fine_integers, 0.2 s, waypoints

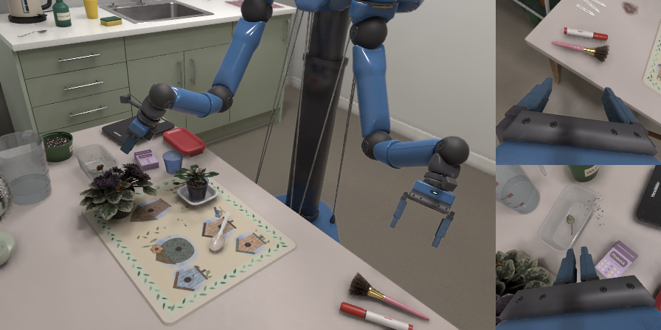R 681 -284 105, 27 -48 -83, -91 -42 -5, 13. L 519 575 108, 62 -3 -78, 9 -99 11, 94. Camera 1389 632 760, -71 -46 -54, -57 82 5
68051,-28351,10455,23300,-15135,7417,1306,51897,57477,10834,28897,1914,10050,9400

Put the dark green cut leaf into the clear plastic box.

64531,-24001,10378,24163,-13410,8499,1306,51886,57474,10843,28895,1911,10058,9400
